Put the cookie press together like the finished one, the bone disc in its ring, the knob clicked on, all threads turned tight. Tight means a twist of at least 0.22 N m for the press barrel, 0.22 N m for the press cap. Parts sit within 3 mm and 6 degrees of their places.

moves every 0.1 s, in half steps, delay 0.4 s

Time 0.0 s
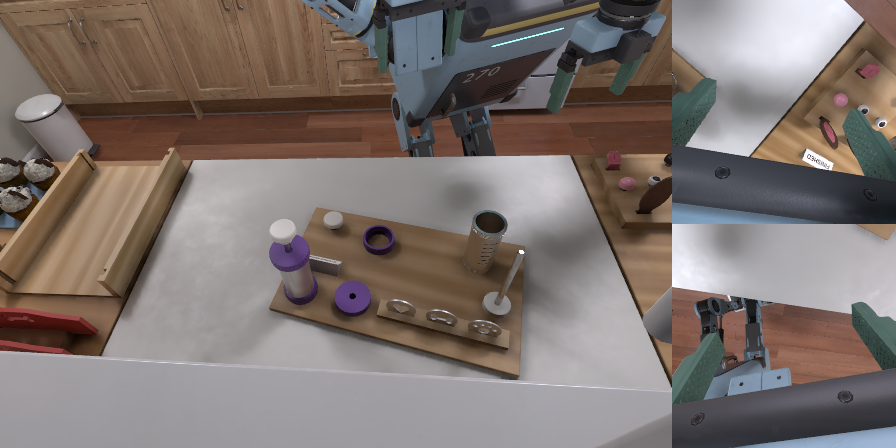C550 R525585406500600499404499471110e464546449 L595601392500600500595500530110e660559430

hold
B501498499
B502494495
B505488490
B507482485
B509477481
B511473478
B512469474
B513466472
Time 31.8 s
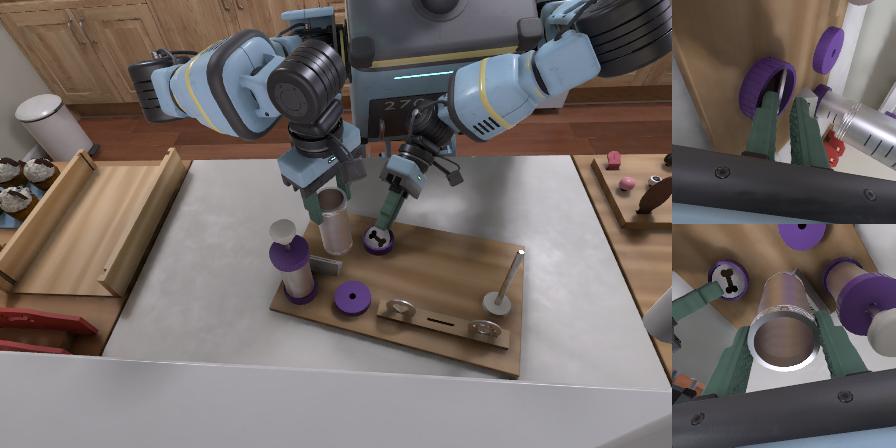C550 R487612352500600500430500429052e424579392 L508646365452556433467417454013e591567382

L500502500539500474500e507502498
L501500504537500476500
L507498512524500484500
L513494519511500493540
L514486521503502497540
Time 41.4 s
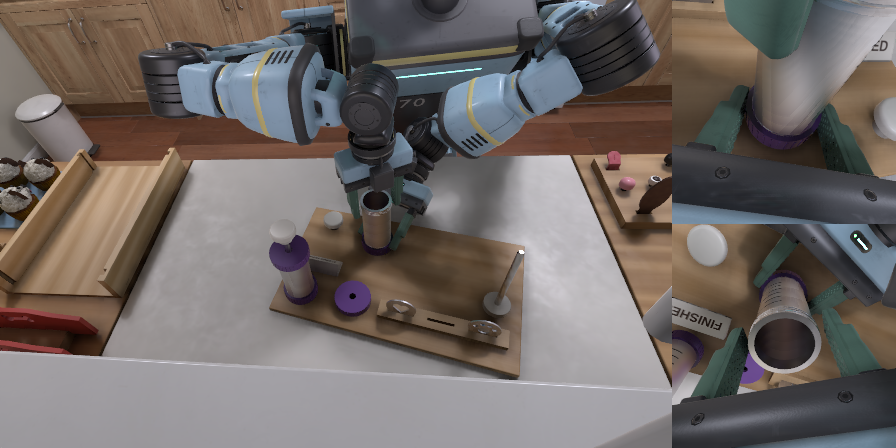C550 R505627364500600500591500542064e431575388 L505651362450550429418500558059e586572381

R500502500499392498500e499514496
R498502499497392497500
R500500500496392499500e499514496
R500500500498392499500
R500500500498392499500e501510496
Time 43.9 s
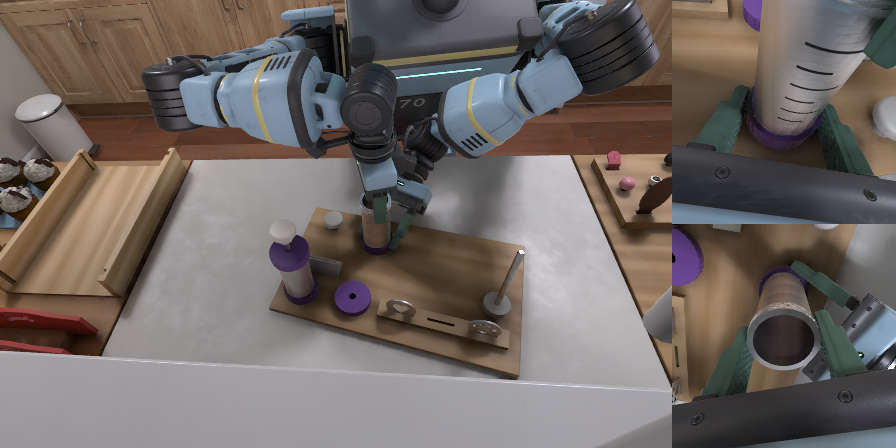C550 R505627363501600499494501600052e431580386 L505651362450550429418500558059e586572381

R499502504506608502500e502480507
R501502504506610502500
R501502502504610501500
R501502502504608501500e504478507
R501502502504608501500
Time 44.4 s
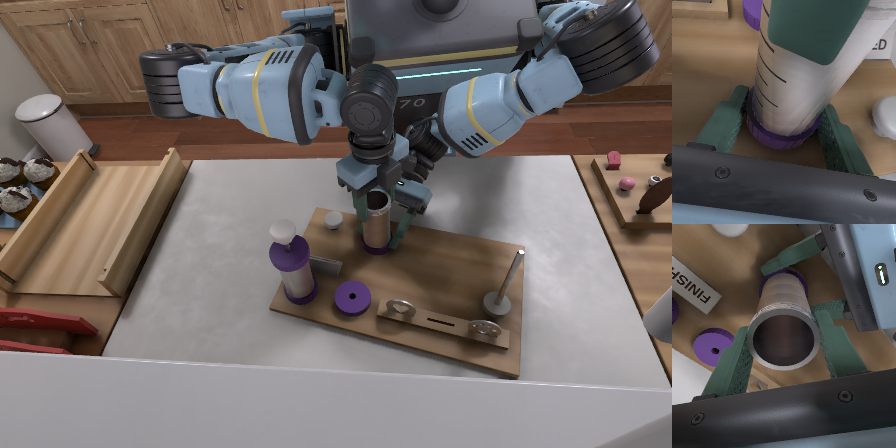C550 R505628363500600499582500557052e431575388 L505651362450550429419500558059e586572381

R501502502504608501500
R501500502504608501500e506476508
R501500502504610499500
R501500502504608499500
R501500502504576501500
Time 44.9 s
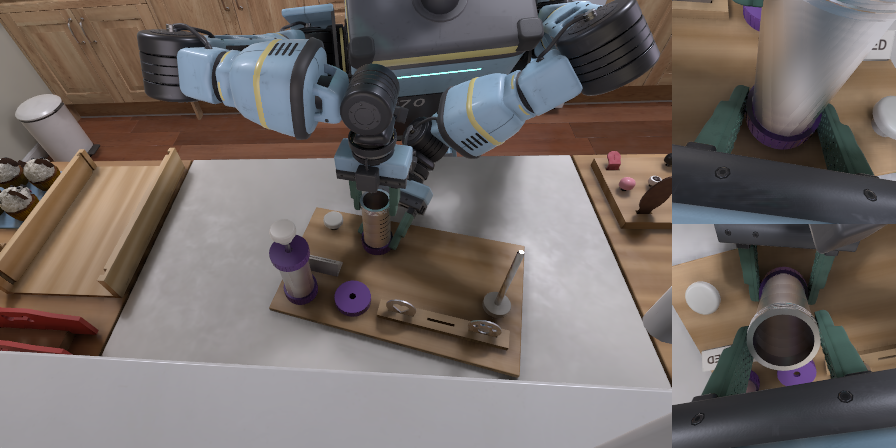C550 R505628363500600499591500459052e432569390 L505651362450550429418500558059e586572381

R501500502502534501500
hold
hold
R501500502502500499512
hold
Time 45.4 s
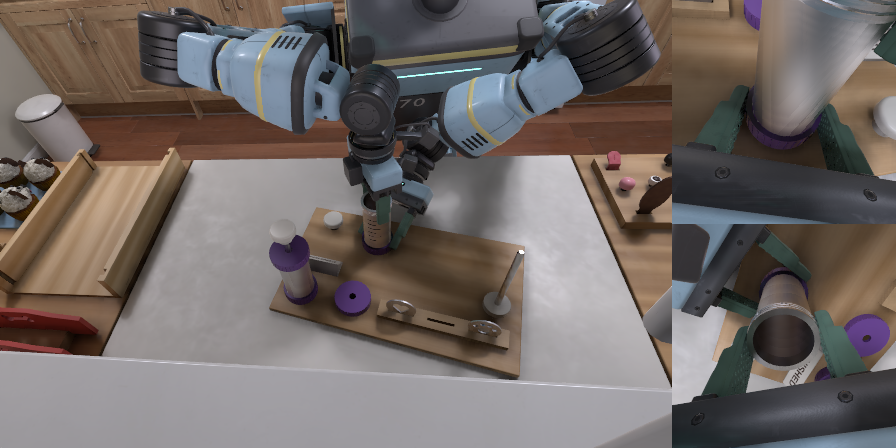C550 R505628363500600499530499405052e433564392 L505651362450550429418500558059e586572381

hold
hold
R501500498500498500500
R500500500500466500500e497520491
R498500499498424499500
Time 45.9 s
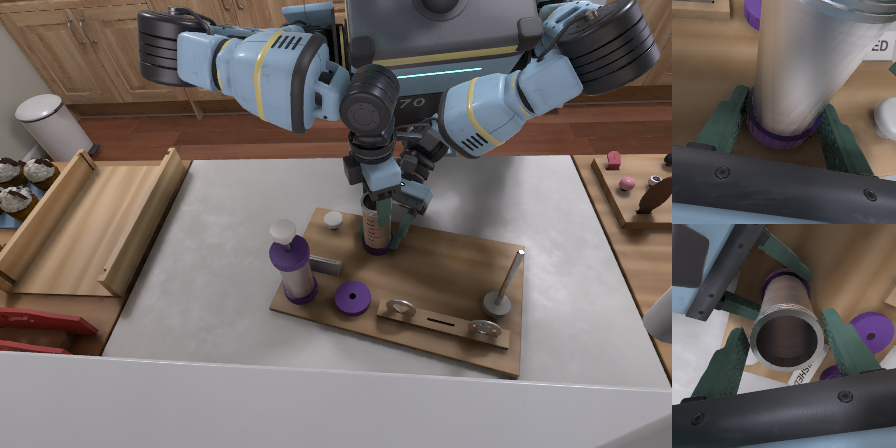C550 R505628364500600499529499404064e433564392 L505651362450550429418500558059e586572381

R498502499498402499500
R500500500498394499500
R500500500499394498500
R500500500499394498500
R500500500496394499500e497516495
R500500500496392499500
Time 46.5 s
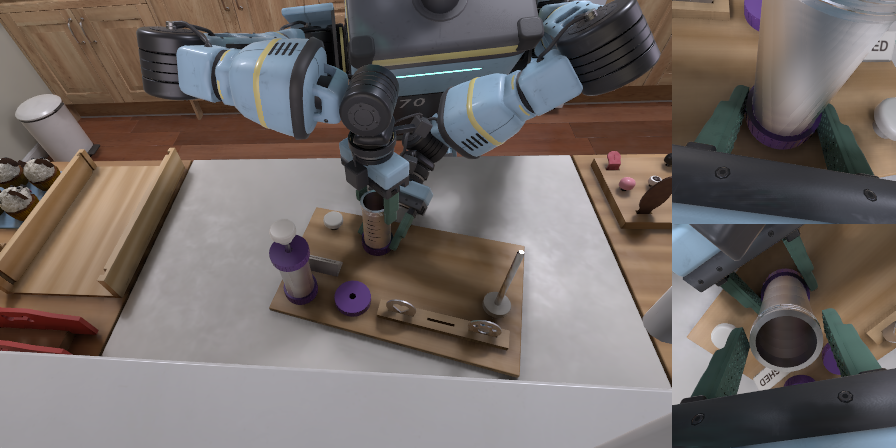C550 R505628364500600500569500428064e432569390 L505651362450550429418500558059e586572381

R500500500498394499500
R500500500499394498500e502514494
R500500500499394498500
R499500502498392499500e499512496
R500502500498394499500e503504497
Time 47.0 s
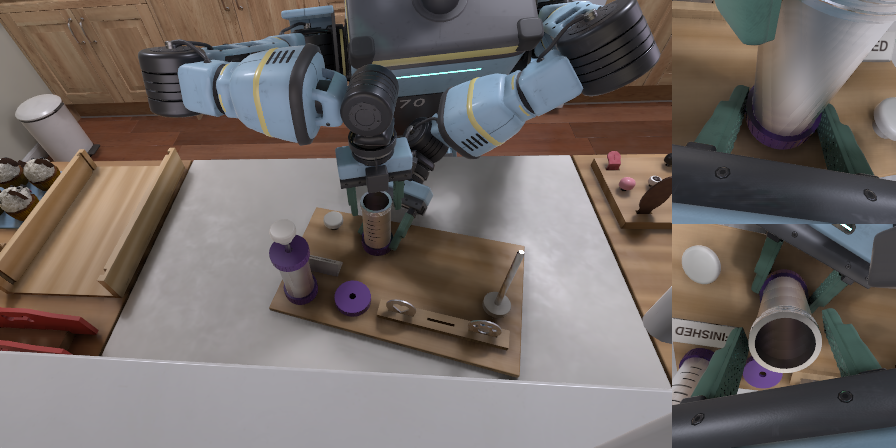C550 R505628364500600500598500520064e431575388 L505651362450550429418500558059e586573381

R500500500499394498500
R500500500499394498500
R498500499499394498500e497514497
R500500500499394498500
R500500500496394499500
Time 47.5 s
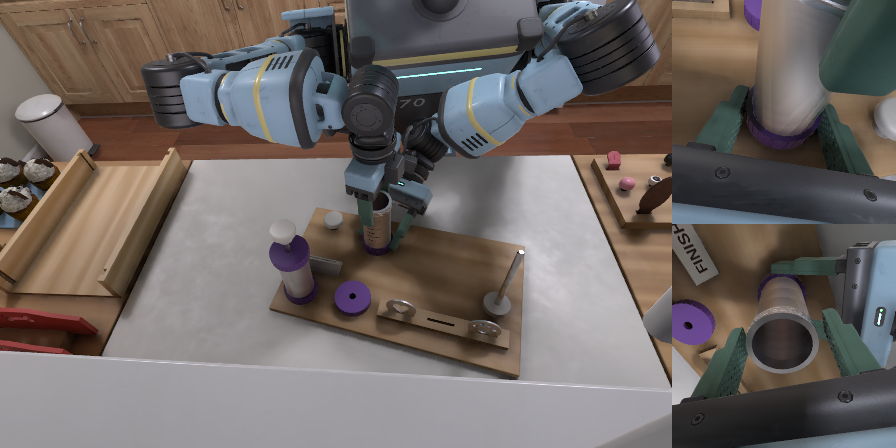C550 R505628364500600500536500593064e431578387 L505651362450550429418500558059e586572381

R500502500498392499500e499514496
R500500500499392498500
R500500500499394498500
R500500500498396499500e504512495
R500500500498426499500
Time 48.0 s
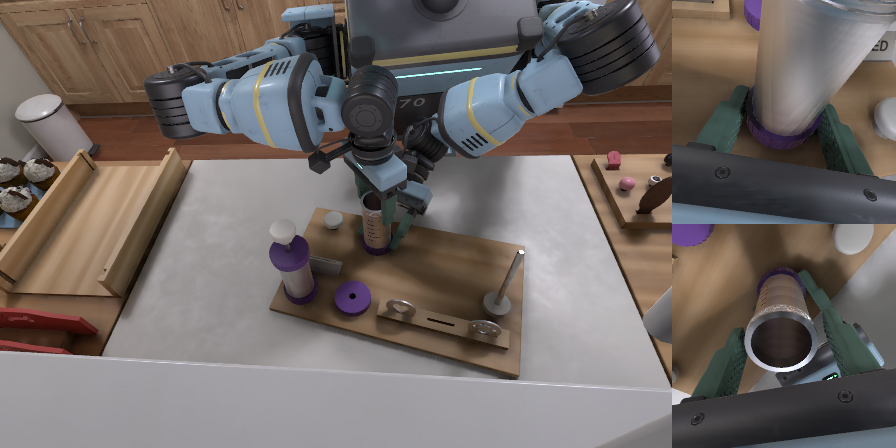C550 R505628364500600500440500580064e431583385 L505651362450550429418500558059e586572381

R500500500500468500500
hold
R500500500500500500476
hold
hold
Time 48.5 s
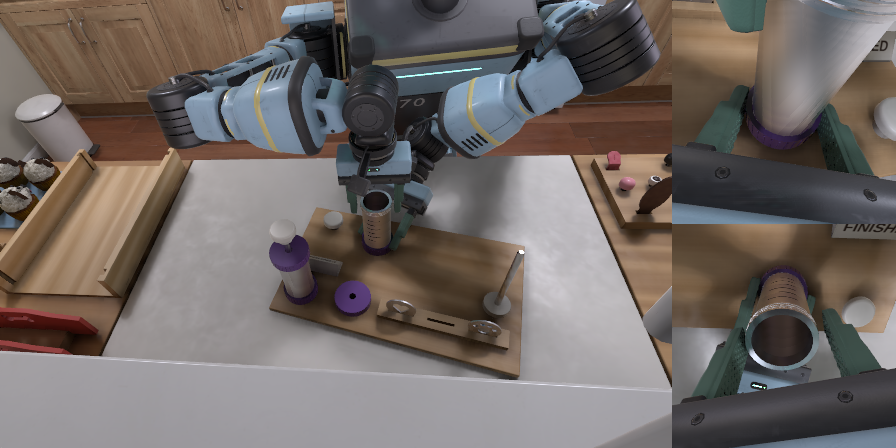C550 R505628364500600500400500502064e431586384 L505651362450550429418500558059e586572381

hold
R500500500500502500500
R500500500500532500500
R500500500502574501500
R498500499501600502500e498482506
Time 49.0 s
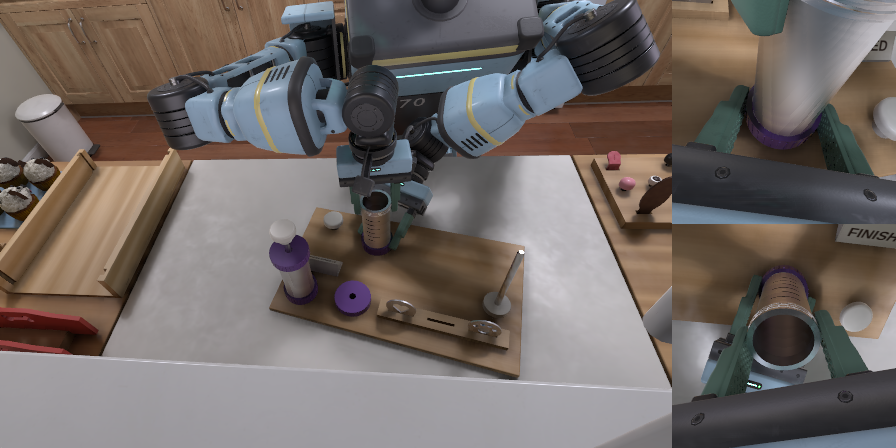C550 R505628364500600500400500498053e431586384 L505651362450550429418500558059e586572381

R498500501501606502500
R498500501503606503500
R498500501503606503500e501482504
R498500499503606503500
R498500501503606503500
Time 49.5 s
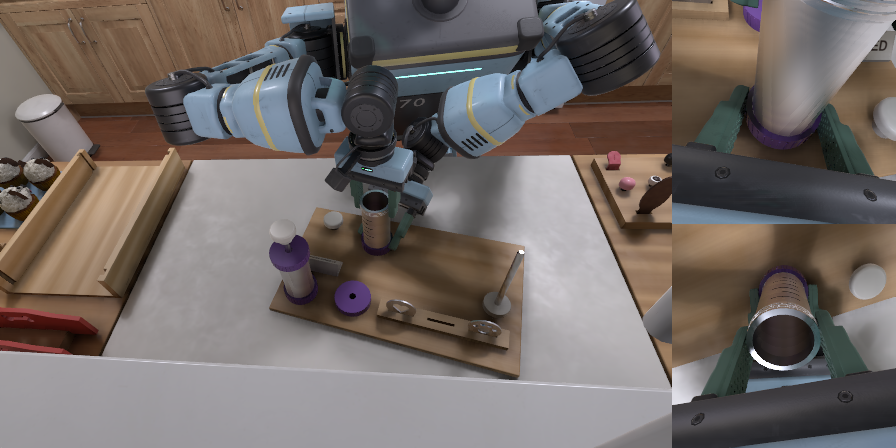C550 R505628364500600500415500552053e431585385 L505651362450550429418500558059e586572381

R498500501503606503500e500480506
R499500502505606504500
R499500502505606504500
R499500502506606502500e503482505
R499500504504606501500
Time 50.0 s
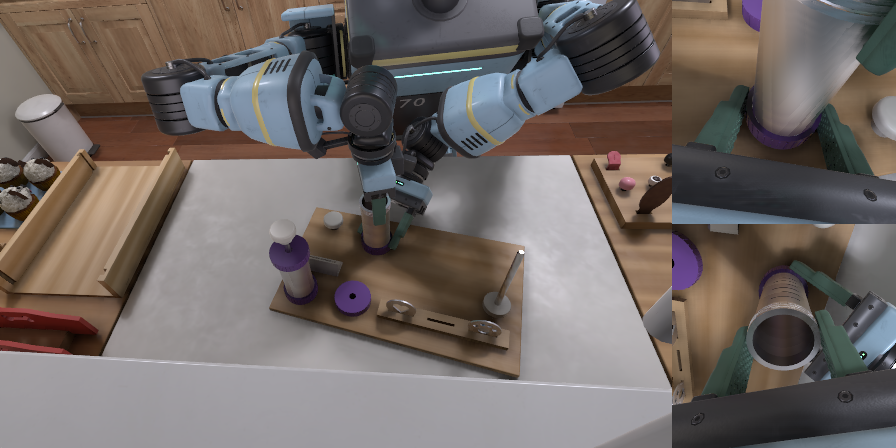C550 R505628363501600499498501600053e430581386 L505651362450550430419500558059e586572381

R499500504504606501500
R501500502504606501500e502480507
R501500502506606502500
R501500502504606501500
R501500502504604501500e502476509
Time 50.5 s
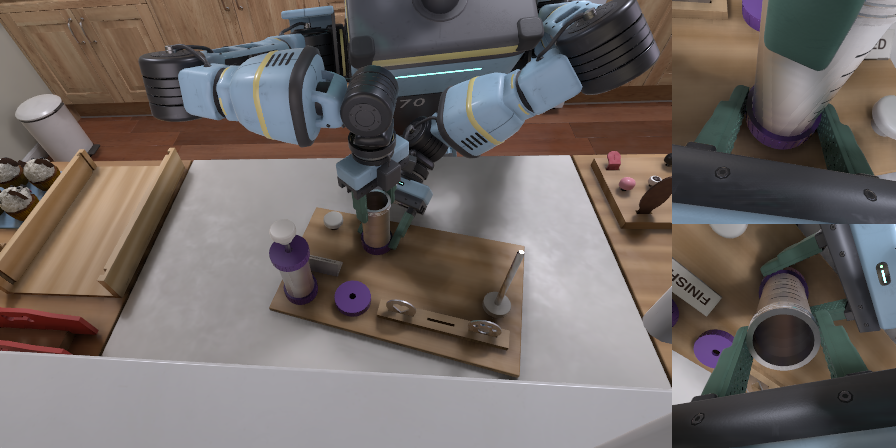C550 R505628363500600499583501556053e431576388 L505651363450550429419501558059e586572381

R501500502502594501500
R500500500502578501500
R500500500502566501500
R501500498502554501500
R500500500500540500500
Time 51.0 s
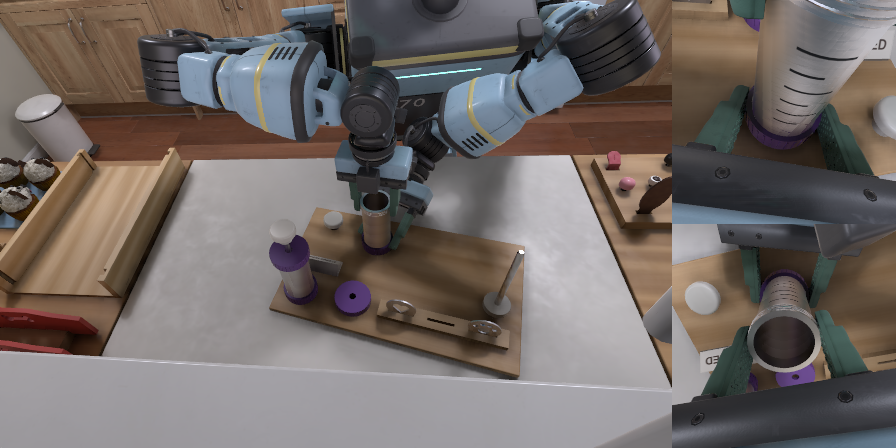C550 R505628364500600500593500464052e432571389 L505651362449550430419500559060e586572381

R498500499500524500500
R498500499500514500500
R500500500502510501500
R500500500502508501500
R500500500500510500500
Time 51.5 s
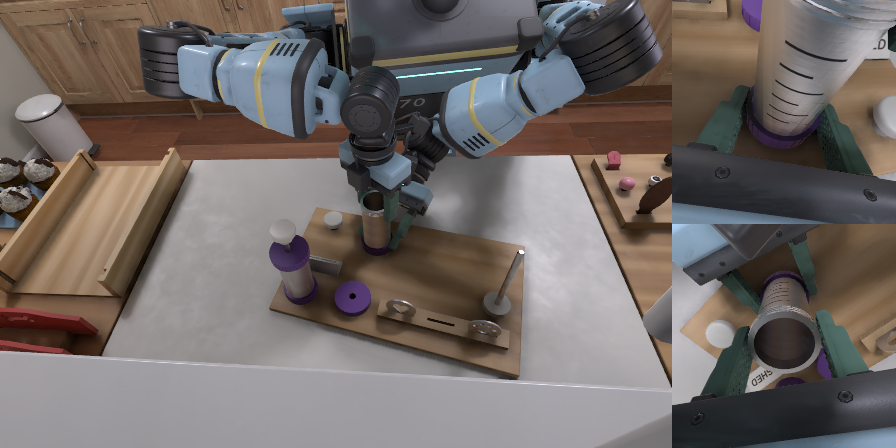C550 R505628364500600499567499426053e432568390 L505651362449550430419500559058e587572381

hold
hold
R500500500500506500522
hold
hold
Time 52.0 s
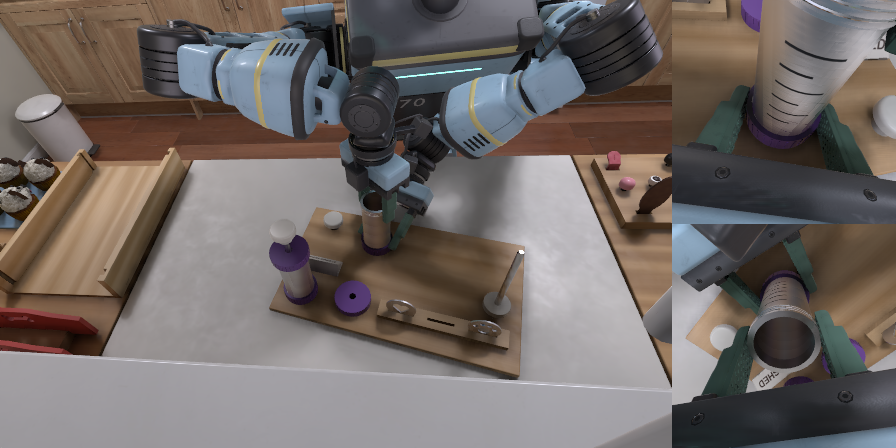C550 R505628364501600500562499421052e432568390 L505651362449550430419500559058e587572381

hold
hold
R500490500500496500500
R500474500500490500500
R500454500500486500500e500500500
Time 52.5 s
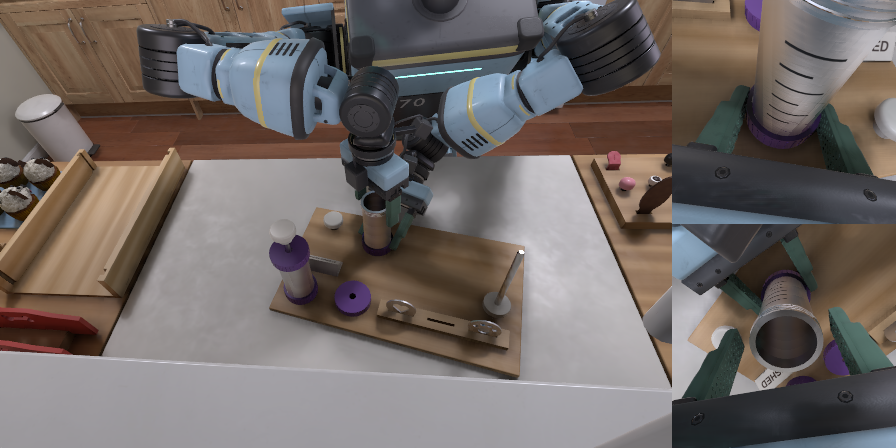C550 R505628364501600500560499420074e432568391 L505651362450550429418500557058e586572381

R500438500500482500462e502498501
R506424494500478500500e514482502
R519412485500476500500
R543428467500474500500
R569460446500472500500
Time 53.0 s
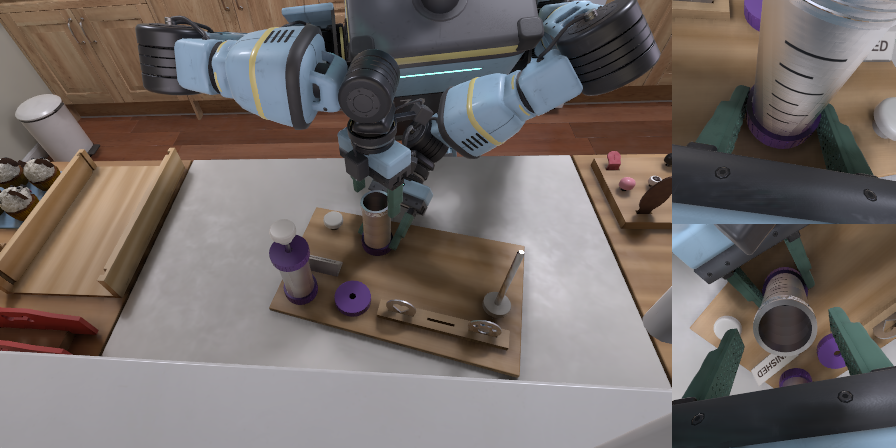C550 R505621364501600500566499425074e432567391 L505651362450550429418500557058e586572381

R585486434500472500500
R590498431498474499500
R589502433498478499500
R590504431498478499500
R587506434498476499500
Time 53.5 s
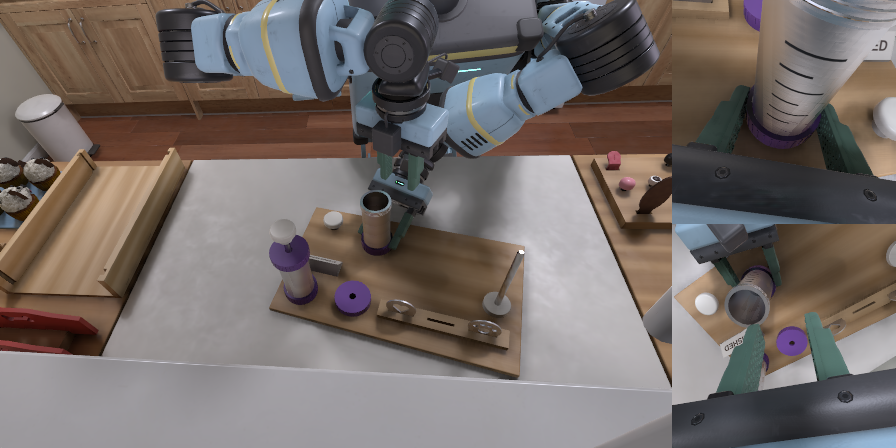C550 R516604355500600500582500443036e444562387 L505651362450550429418500558058e586572381

R582508435498476499500
R574512443498478499500
R563524452496480499500
R542530465496484499500
R520528481498490499500
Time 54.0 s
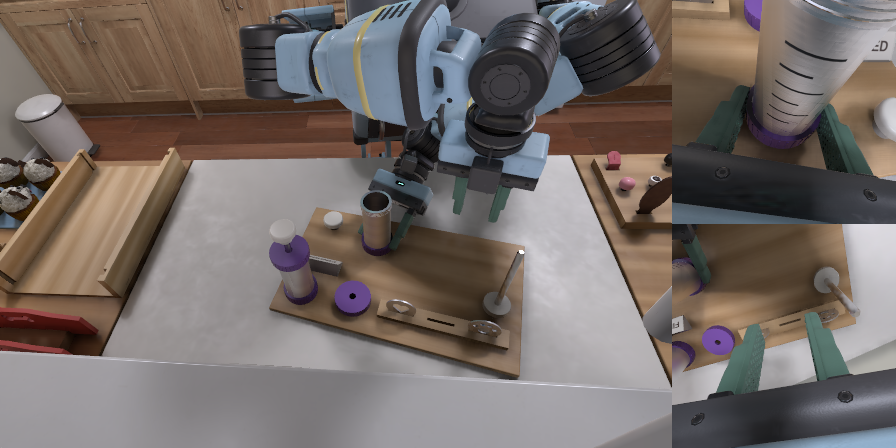C550 R540604337500600501593500463036e473565378 L505651362450550429418500558058e586573381

R506520494
hold
hold
R501500498
hold
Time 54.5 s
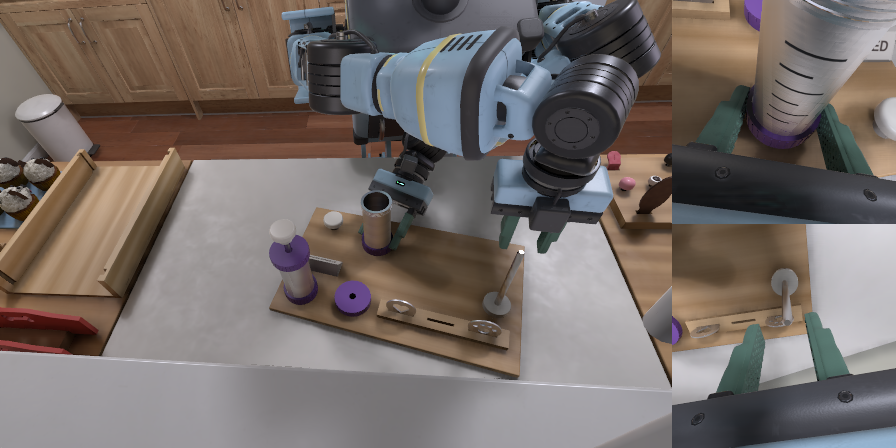C550 R552610328500600501597500477036e495572377 L505651362450550429418500558058e586573381

hold
R501510498499500502500
R501520498
R502530499
R501536498
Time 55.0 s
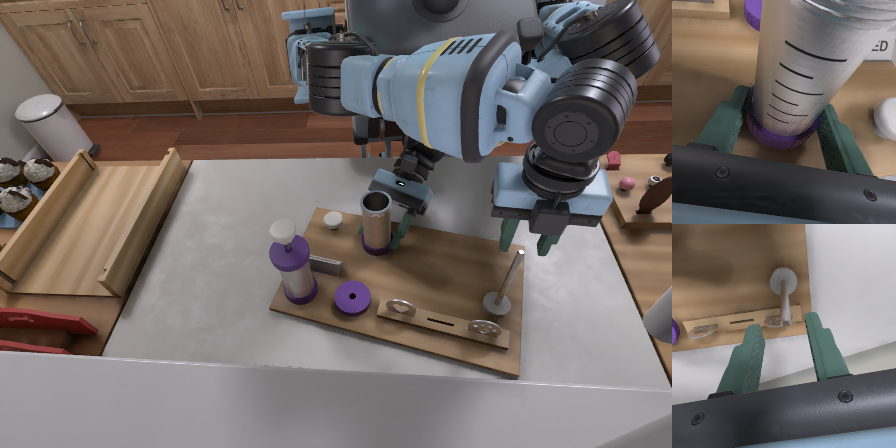C550 R552610327500600500597500477036e495572377 L505651362450550429418500558058e586572381

R500532500
R500522500500500500464
R500510500
hold
hold
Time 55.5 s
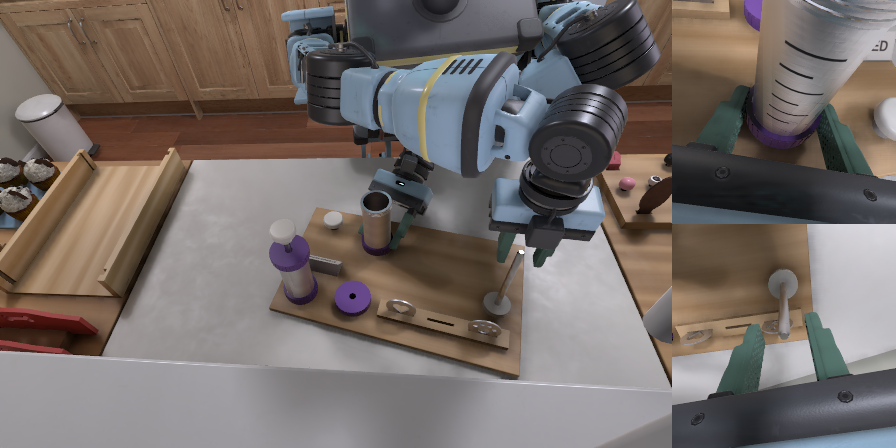C550 R553617327500600500597500477036e494575375 L505651362450550429418500558058e586573381

hold
hold
R500498500498498499500
R500484500498486499500
R497466503500472500500
R483442514500458500500
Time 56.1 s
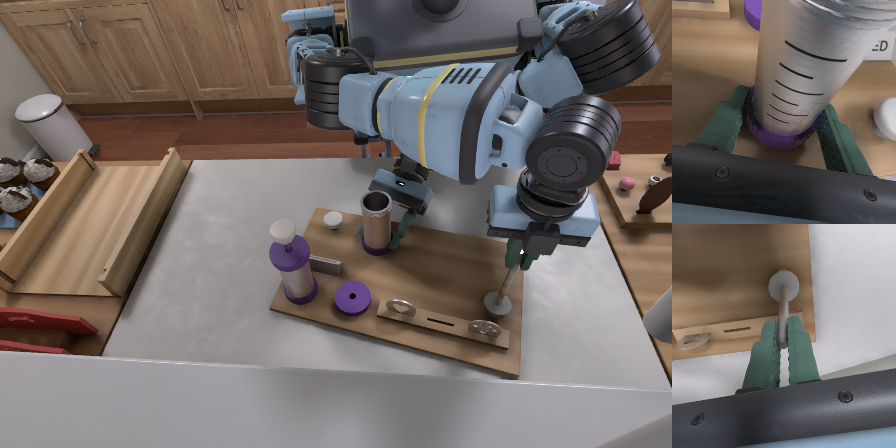C550 R553619327500600500597500477009e493576375 L505651362450550429418500558058e586572381

R465422525498446499500
R452408535499438498500e442448512
R444408541501436498500e439450515
R437416548500434500500
R429430554500432500500
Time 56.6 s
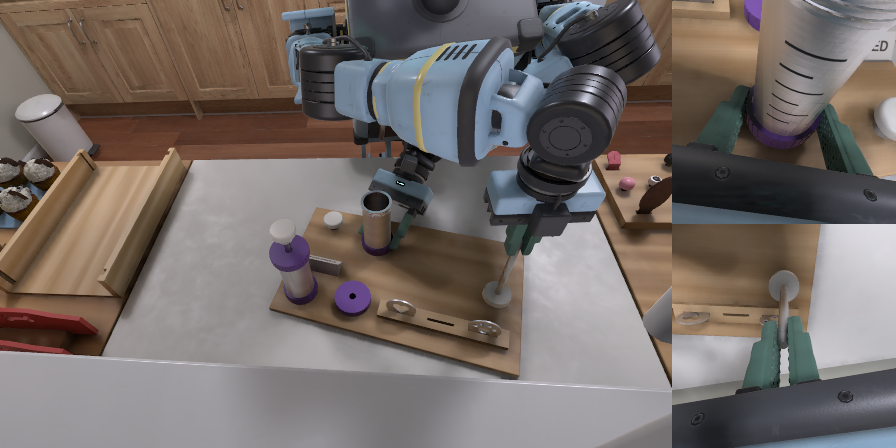C550 R550610329499600499600501502009e492573376 L505651362450550429418500558058e586573381

R419446561498432499500
R411466567501432498500
R410482569501434498500
R411494567500438500500
R419500561500446500500
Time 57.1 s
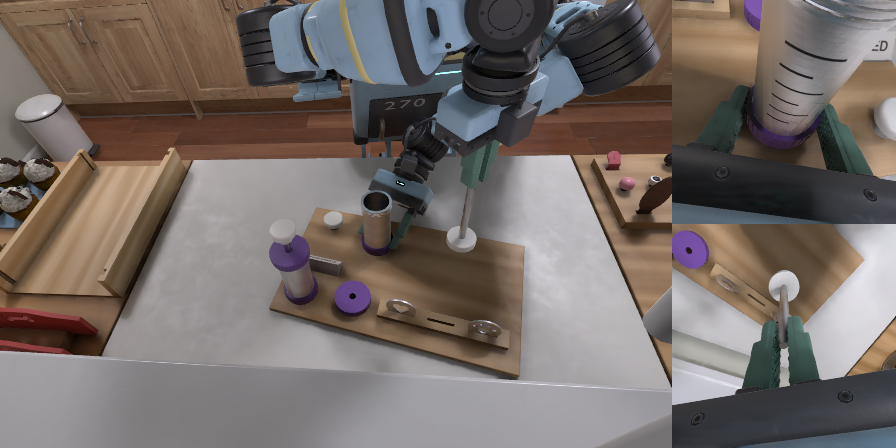C550 R533588342500600499580501560009e474561380 L505651362450550429418500558058e586573381

R434502551500456500500
R455502537502470501500e453510517
R473502521502482501500e473502513
R489500509502492501500
R497500503
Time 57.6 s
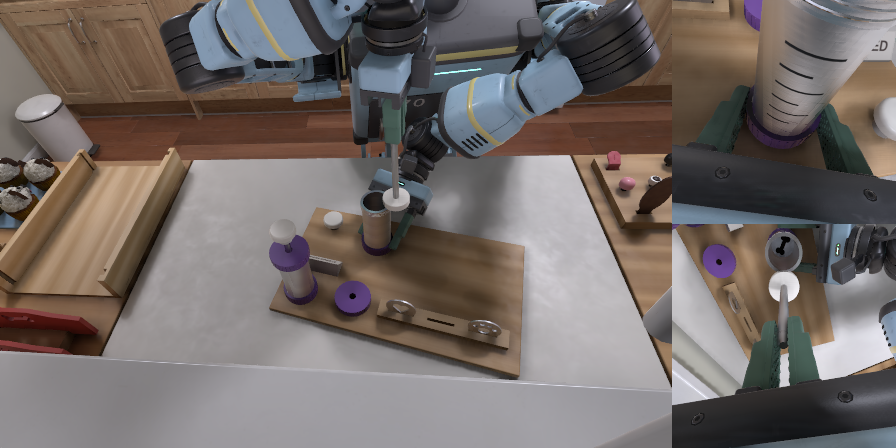C550 R510584359501600499535501594009e446563385 L505651362450550429418500558058e586572381

R500500500500500500500
hold
hold
R499508498
R495518496e490500505
R497520497e489496509
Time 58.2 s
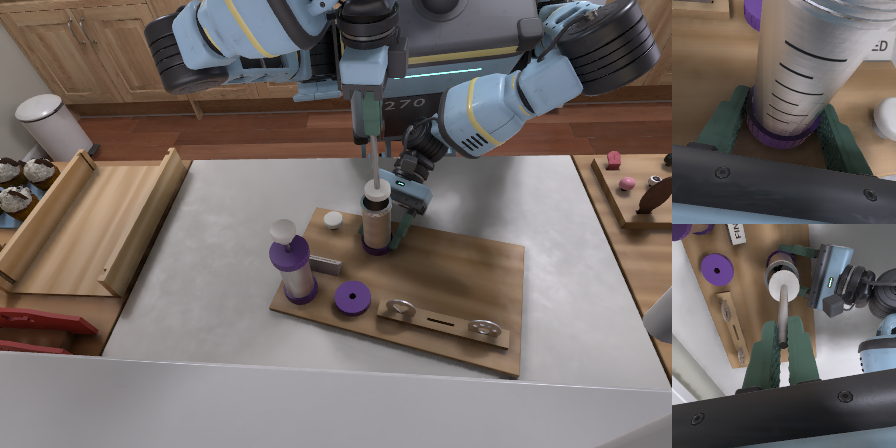C550 R505585364500600500523500597009e439565388 L505651362450550429418500558058e586572381

R498518499e492498506
R500516500e495500503
R500514500
R500508500
hold
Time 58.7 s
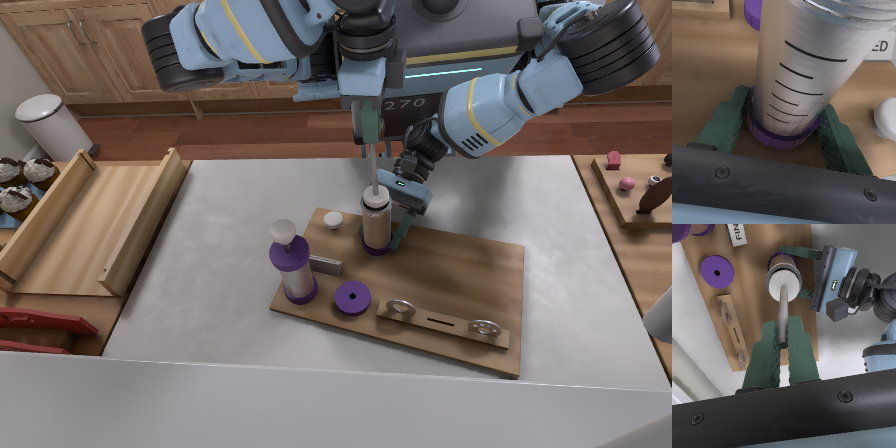C550 R504588363500600500523500597009e438565389 L505651362450550429418500558058e586572381

R500500500
hold
R500502500
R500514500
R500530500
R499552502
R499572502
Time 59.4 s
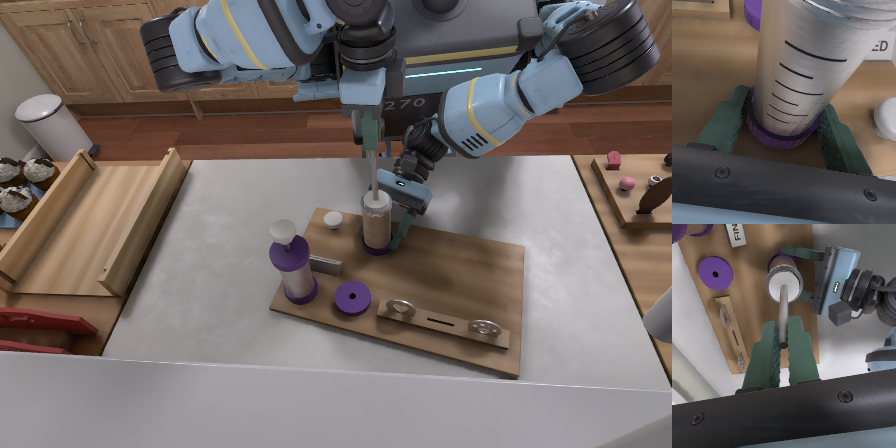C550 R504591363500600500523500597009e437565389 L505651362450550429418500558058e586572381

R500578500
R500574500499500502500
R499558502e490522497
R499542502e492514500
R500528500e494508500
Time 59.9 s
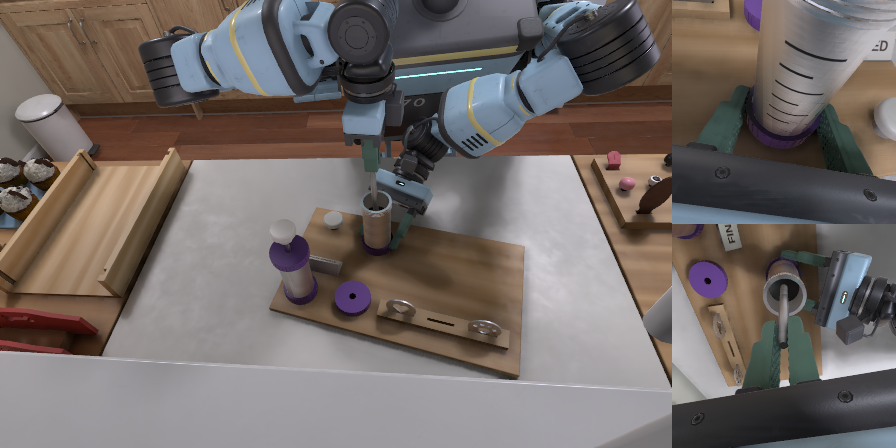C550 R504604363500600500523500597009e434571388 L505651362450550429418500558058e586572381

R500518500500500500522
R500508500
R500502500
hold
R500496500
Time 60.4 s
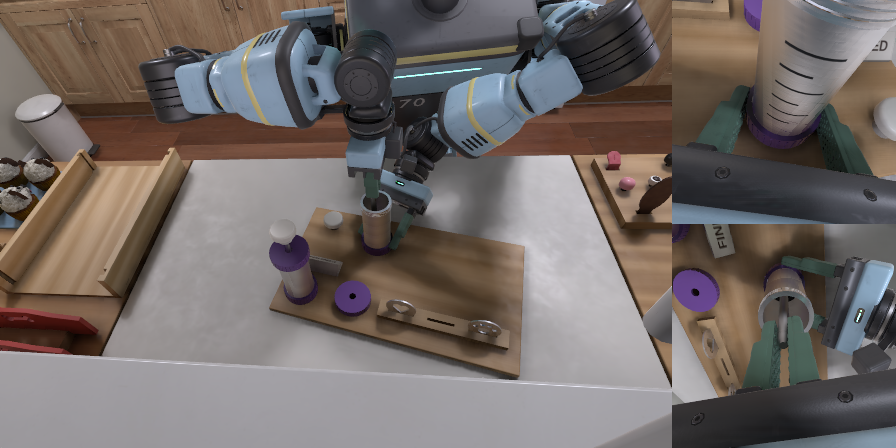C550 R504617363500600499523501597009e431577387 L505651362450550429418500558058e586572381

R500482500500498500500
R498466501500496500540
R479458502500494500540
R455460497500492500540
R431486473500492500500
